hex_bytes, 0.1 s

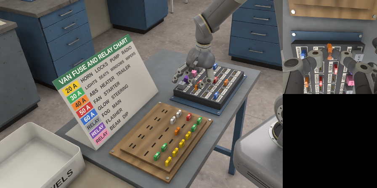R 180 698 1023, -9 99 5, -82 -10 57, 1, tips 0 -14 174, 30 95 176, 0 11 177, -30 99 175. Camera 799, -5 58 81, 100 9 0

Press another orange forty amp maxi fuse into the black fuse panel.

6CE829806800800800FFF800800800800800800800800800800800800
